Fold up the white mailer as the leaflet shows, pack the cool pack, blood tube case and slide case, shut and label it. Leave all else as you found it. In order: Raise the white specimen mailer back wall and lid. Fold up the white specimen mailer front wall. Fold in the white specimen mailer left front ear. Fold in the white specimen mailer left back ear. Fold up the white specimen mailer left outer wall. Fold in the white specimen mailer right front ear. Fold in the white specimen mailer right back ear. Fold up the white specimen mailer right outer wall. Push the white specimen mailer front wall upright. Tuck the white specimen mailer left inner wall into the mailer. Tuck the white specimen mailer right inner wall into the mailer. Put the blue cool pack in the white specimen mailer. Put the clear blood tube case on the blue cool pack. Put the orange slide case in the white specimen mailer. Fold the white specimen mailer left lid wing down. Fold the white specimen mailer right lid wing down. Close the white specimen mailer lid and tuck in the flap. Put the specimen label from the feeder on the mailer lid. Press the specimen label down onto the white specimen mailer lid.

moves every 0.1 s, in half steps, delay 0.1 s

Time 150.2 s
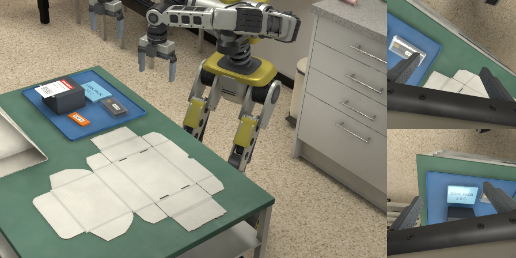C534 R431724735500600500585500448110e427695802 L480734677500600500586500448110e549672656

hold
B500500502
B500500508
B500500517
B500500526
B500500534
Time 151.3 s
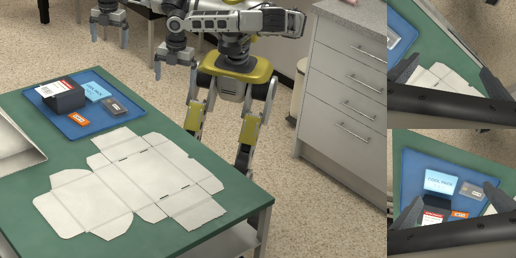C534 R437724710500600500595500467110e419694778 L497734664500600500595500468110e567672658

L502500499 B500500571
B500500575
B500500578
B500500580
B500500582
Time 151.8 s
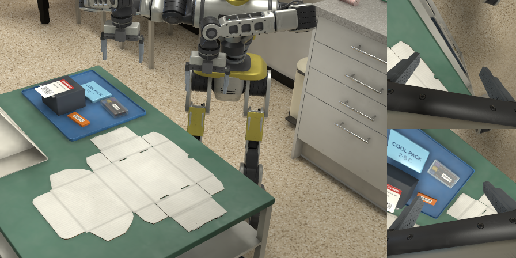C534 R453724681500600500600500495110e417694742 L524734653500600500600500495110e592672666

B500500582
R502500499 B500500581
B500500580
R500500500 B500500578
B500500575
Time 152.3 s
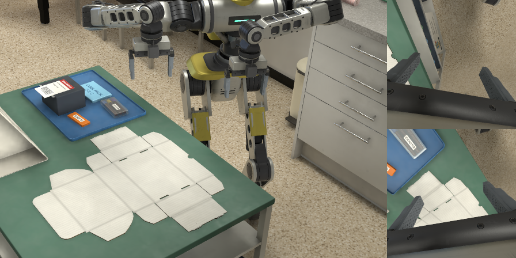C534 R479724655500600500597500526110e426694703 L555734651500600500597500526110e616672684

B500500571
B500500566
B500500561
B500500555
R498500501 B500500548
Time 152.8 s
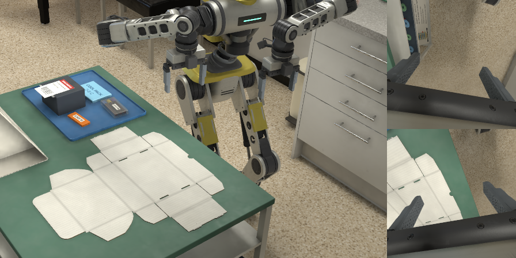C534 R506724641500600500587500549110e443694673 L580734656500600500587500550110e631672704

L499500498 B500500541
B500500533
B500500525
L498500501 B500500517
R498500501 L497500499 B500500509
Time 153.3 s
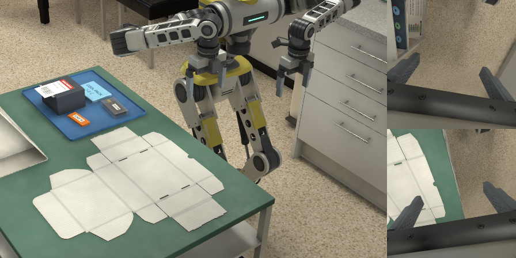C534 R520724637500600500580500560110e456695658 L592734661500600500580500560110e637672717

B504500502
B513500500
B527500500
B539500500
B550500499
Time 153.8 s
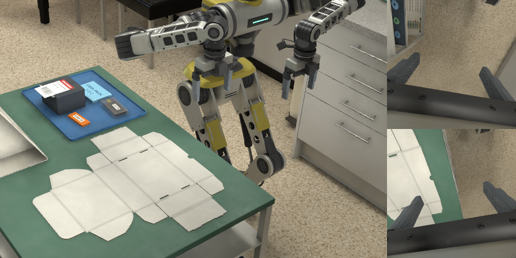C534 R526724630500600500579500561110e460695653 L597733655500600500579500561110e640672713

B557500500
B561500500
B562500500
B560500499
B555500499
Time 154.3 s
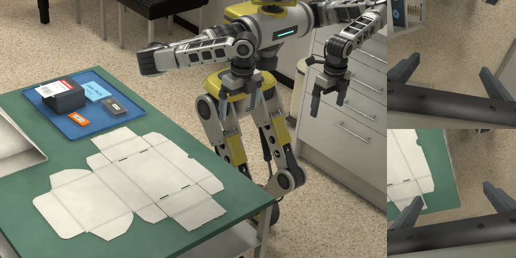C534 R545724605500600500579500561110e479695628 L617734629500600500579500561110e659672689

B547500500
B537500500
R498498501 B525500500
B512500500
hold
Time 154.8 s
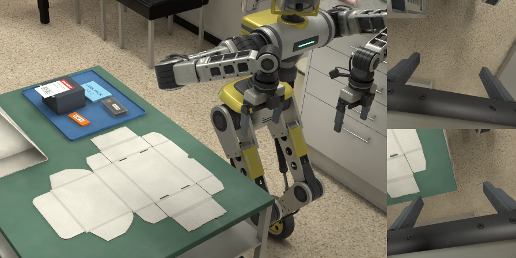C534 R558724588500600500579500561110e493695610 L630734613500600500579500561110e674672670

hold
hold
hold
L500500500
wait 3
B500500498
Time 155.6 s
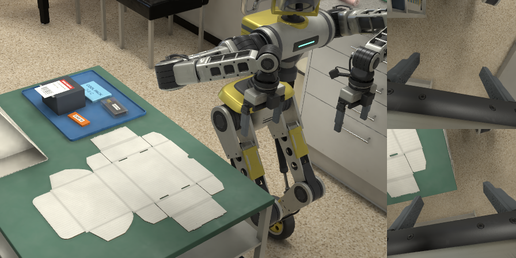C534 R558724588500600500579500561110e494695609 L630734613500600500579500561110e674672670

B500500493
B501500485
B502500478
B503500471
R498500501 B503500465
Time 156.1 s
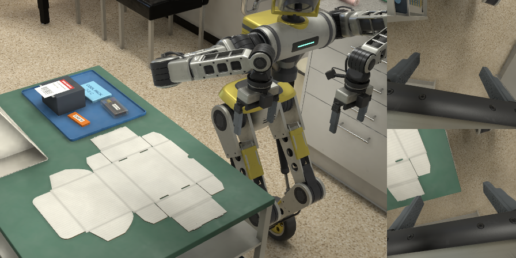C534 R552724589500600500582500557110e490695613 L625734610500600500582500557110e673672666

L497500499 B504500459
B505500453
B505500447
B505499442
R498500501 B505499437
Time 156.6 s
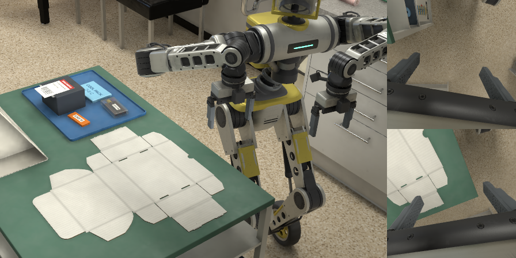C534 R534724595500600500591500541110e478695628 L609734603500600500591500542110e666672650

B506500432
B507500428
B507500425
B507499423
B507499420
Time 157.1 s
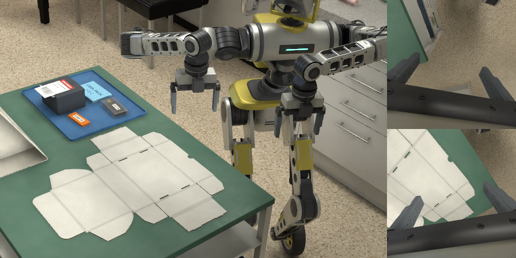C534 R508724609500600500599500516110e463695655 L583734597500600500599500516110e651672627

B507499418
B508500417
B508500416
R500500500 L500500500 B508499416
B507499416
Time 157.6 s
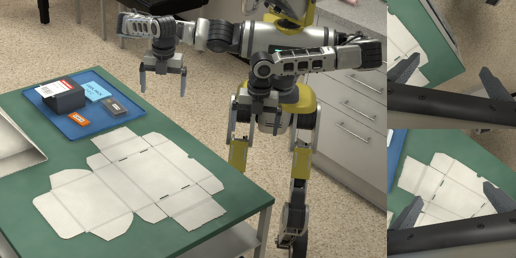C534 R485724634500600500599500484110e456695691 L552734599500600500599500484110e626672607

B507499418
B507500420
B507500422
B507500424
B507499428
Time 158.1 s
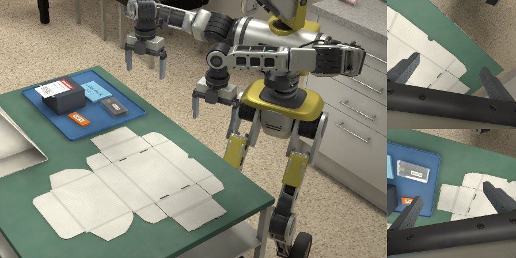C534 R471724665500600500589500455110e461695728 L524734610500600500589500455110e597672595

B506499432
B506500436
B505500440
B505500446
B504500452
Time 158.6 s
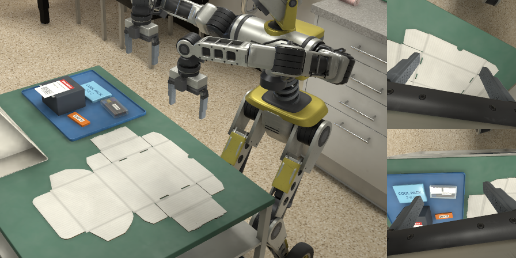C534 R466724691500600500575500434110e473695756 L504734625500600500576500434110e571672593

R499500498 B504500458
B503500464
L501500497 B503500470
B502500477
B502500484
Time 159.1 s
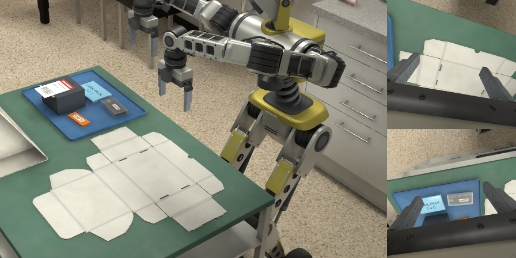C534 R466724706500600500565500424110e483695770 L495734636500600500566500424110e555672595

R501500497 B501500491
B502500497
B507500500
B512500500
B510500500
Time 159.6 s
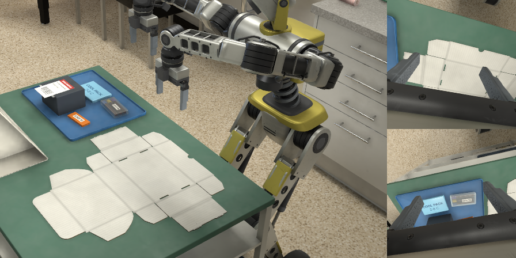C534 R465724707500600500564500423110e484695772 L493733636500600500564500423110e551672594

hold
hold
hold
hold
hold
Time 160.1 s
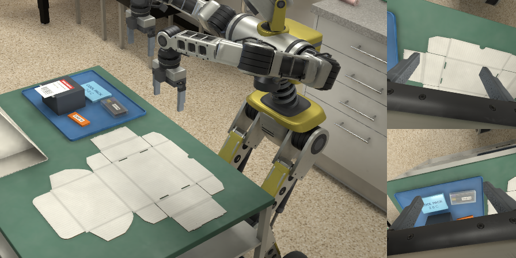C534 R464724706500600500564500423110e482695771 L491734635500600500564500423110e549672593

hold
R500498500 L500498500
R500488500e500488500 L500488500e500488500
R500472500e500472500 L500472500e500472500
R500458500e500460500 L500458500e500460500
R500450500e499454498 L500450500e500456500
R500448500e499452498 L500448500e501454502
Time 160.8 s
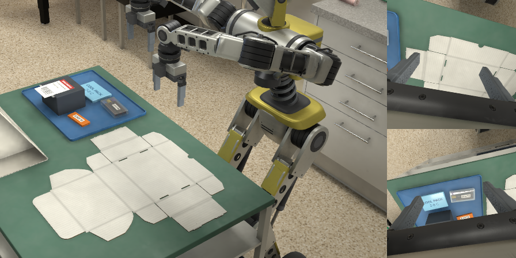C534 R464718706500600500564500423110e482689771 L491728635500600500564500423110e549667593

R500458500e500458500 L500458500e500458500
R500468500e501464502 L500468500e499462498
R500482500e501474502 L500482500e497474499
hold
hold
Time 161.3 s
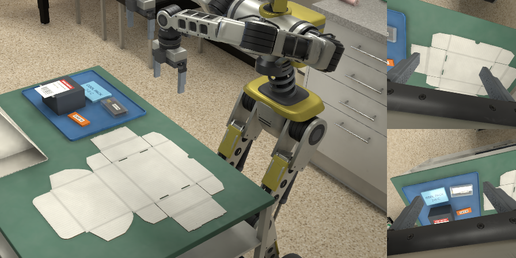C534 R464708706500600500564500423110e482679771 L491717635500600500564500423110e549656593

R500500500
hold
hold
L498500501
L498502505504496500500
L497502514513492501500
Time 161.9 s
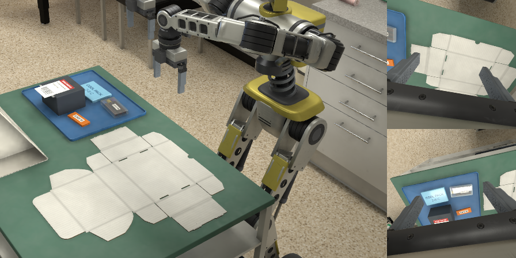C534 R464708706500600500564500423110e482679771 L491718635500600500564500423110e549656593

L495502524522486501500e504506489
L490502533529478501500e504508489
L484498539537472499500e504516485
L479494546546466500500e506522480
L473484549554458498500e509522476
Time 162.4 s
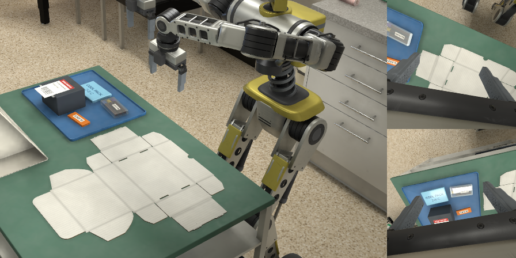C534 R464708706500600500564500423110e482679771 L489718642498597522575516436110e550659590

L464474548559450496500e510526474
L452462540566444491500e513534470
L442452527572436486500e513536470
L430442509577428482500e517538469
L419436483582424478500e521542467
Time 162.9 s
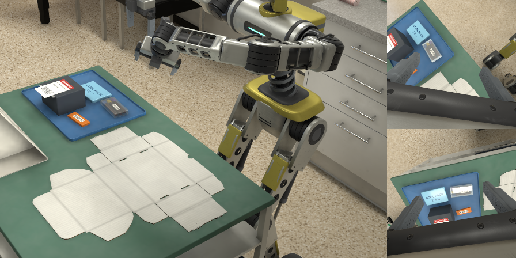C534 R464708706500600500564500423110e482679771 L478710654480571567595531496110e552666583

L409438450587418473500e521542469
L401446412589414470500e526544469
L403462376594410466500e528550468
L411484340596408461500e529550470
L428516309599406457500e533550470
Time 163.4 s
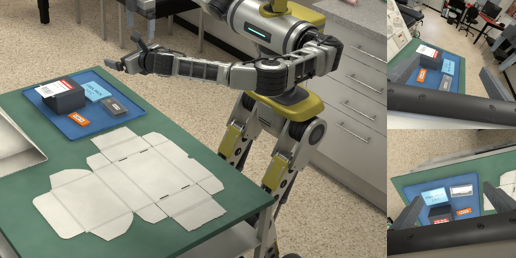C534 R464708706500600500564500423110e482679771 L453695636433521571566475571110e558678575

L450548289601404456500e533546475
L479574280604404457500e534540477
L507592285604404457500e535532480
L534600302603406460500e526518484
L554598328599408466500e523506488
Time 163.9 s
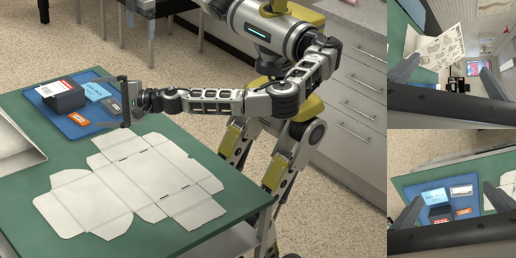C534 R464708706500600500564500423110e482679771 L442709580402519506484405528110e567689568

L569592357595410472500e518500490
L581584384590414476500e518496490
L589578409583416479500e516494491
L593572433575418481500e510486493
L591560454568422481500e511484495
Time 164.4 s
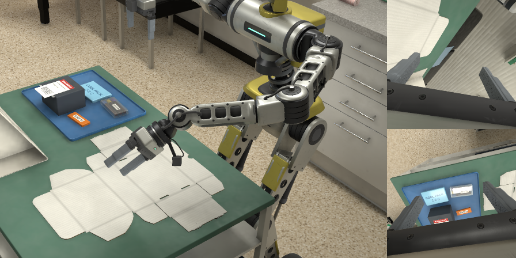C534 R464708706500600500564500423110e482679771 L462734544427559465480433428110e573689565

L586548472561428485500e507490495
L578538488555434485500e505492496
L568526497546440486500e507488497
L561518504540448487500e507486497
L551512506535456489500e503490497
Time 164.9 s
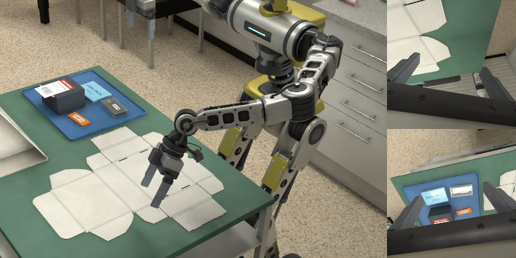C534 R464708706500600500564500423110e482679771 L484746537462587469533481407110e576686564

L539508509528464490500e504492498
L531506511520470491500e502496499
L521502508515478494500e504498498
L513500505509488496500e502498499
L507500501506494498500e502498499
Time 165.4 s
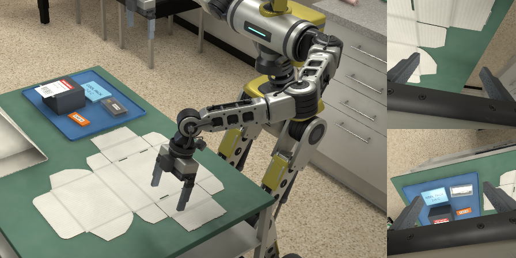C534 R464708706500600500564500423110e482679771 L494748539477596481560499420110e577684563

hold
hold
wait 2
R504500494499502498500
R509502485495506493500
R513502475492510491500
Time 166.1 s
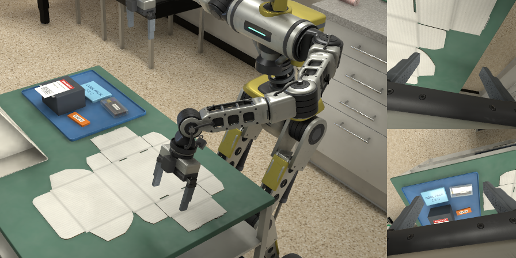C534 R464708705500600499563499423110e482678771 L495748539479596483563500422110e577684563

R518502466489514485500
R525500457487518480500
R532498449485522476500
R539496439485528470500
R544492431486534462500
